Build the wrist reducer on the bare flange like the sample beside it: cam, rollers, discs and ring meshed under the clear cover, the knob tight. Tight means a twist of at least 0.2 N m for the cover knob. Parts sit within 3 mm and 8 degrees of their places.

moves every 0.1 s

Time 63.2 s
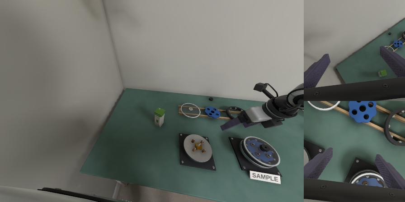C545 R601608317497597525600501508108e635541232 L477480366540576552579500439128e463472271

R529502512500533500500
R530503511500533499500
R532503511501532499500e498497509
R538503515506530497500e499498504
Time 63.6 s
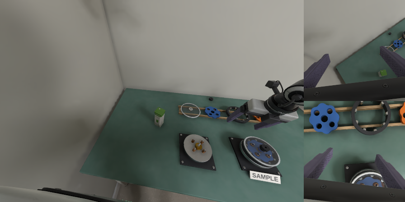C545 R615609323510596525592500460108e635541235 L477480366540576552579500439128e463472271

R546504520510528494500
R552505521512526491500
R555506522513524489500
R556506522513524487500
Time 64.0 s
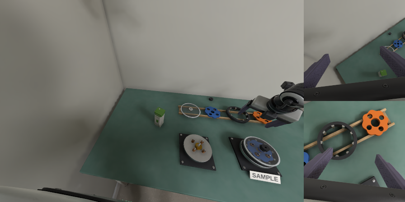C545 R638611332534588532569500428108e634543237 L477480366540576552579500439128e463472271

R555507521512523486500
R554508520509520487500
R551511518507515490500
R540511515504509493500
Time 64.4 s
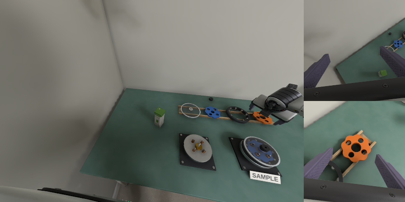C545 R660615340556577530547500412108e630548246 L477480366540576552579500439128e463472271

R528510511502504496500
R514506506
hold
R500500500
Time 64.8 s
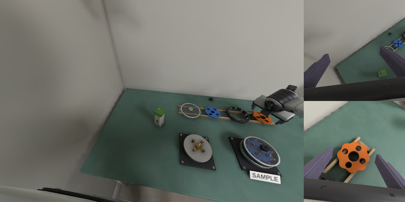C545 R666617342558576530545500411108e628550249 L477480366540576552579500439128e463472271

hold
R501501501
R505505503
R508509505
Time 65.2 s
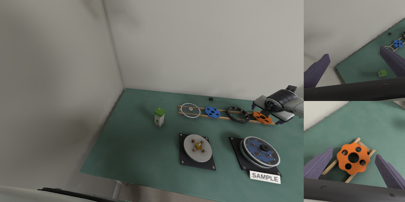C545 R667619343559575530545500411108e628550250 L477480366540576552579500439128e463472271

R506512504499501500500e495501508
R502512502
R500507501
hold
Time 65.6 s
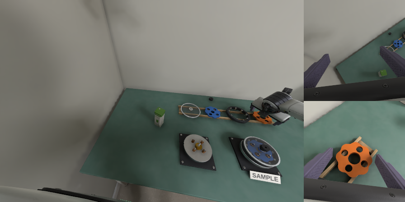C545 R668623344559576529544499410108e626551252 L477480366540576552579500439128e463472271

hold
R500500500500500500474
hold
hold
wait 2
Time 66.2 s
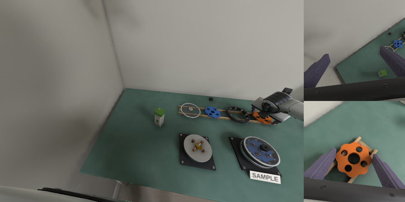C545 R668623344559576529544499410092e626551252 L477480366540576552579500439128e463472271

hold
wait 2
R494490498500499500500
R487480495500497500500
R476474491500492500500
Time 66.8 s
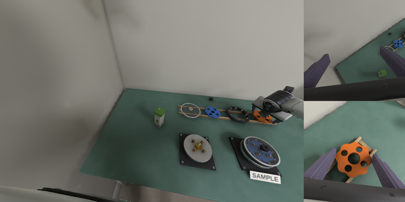C545 R666618343558576530546499411092e628549250 L477480366540576552579500439128e463472271

R465474488500485500500
R461478486500480500500
R461483487500477500500
R461487488500476501500
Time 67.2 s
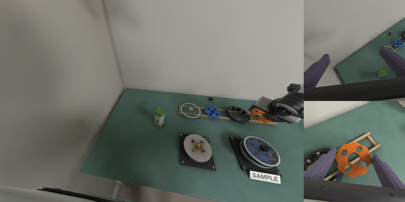C545 R650609337548575545569499427092e634544235 L477480366540576552579500439128e463472271

R461489488499476501500
R460490487499475500500
R459491487500475500500
R459493487500475501500
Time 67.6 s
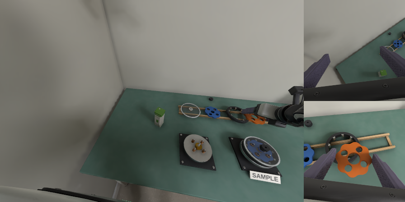C545 R632604332529575559590499457092e637541222 L477480366540576552579500439128e463472271

R459493486500475501500
R458494485500476500500
R458495485499476500500
R458496485499475500500
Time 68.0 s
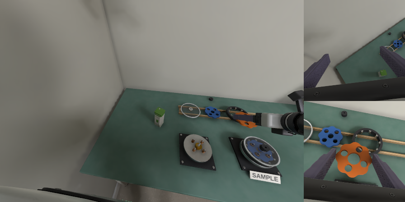C544 R614601325506575565600499492092e637538212 L477480366540576552579500439128e463472271

R458496484500475501500
R458497483500476501500
R459497483500476500500
R459499483500476500500
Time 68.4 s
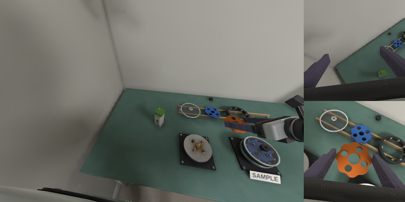C544 R596600318482575563596499528092e637537207 L477480366540576552579500439128e463472271

R458500482499475501500
R458500482499475500500
R459501482500475500500
R459503481500476500500
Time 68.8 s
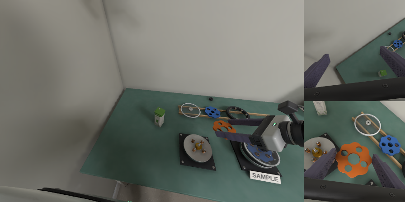C545 R578600310461576552579499561092e637537208 L477480366540576552579500439128e463472271

R459504480500476500500
R456506479500478500500
R456509479499482501500
R463511482499489501500e501504517
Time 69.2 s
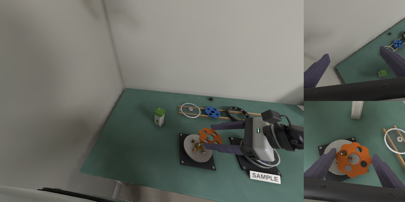C545 R559603301446576537556500583092e637540214 L477480366540576552579500439128e463472271

R474510488500495500500
R487505494
hold
R500500500
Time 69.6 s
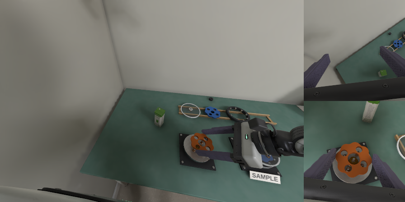C545 R552605297444576534552500585092e637540218 L477480366540576552579500439128e464472271

hold
R500501501
R500507501
R499513502
R500515501
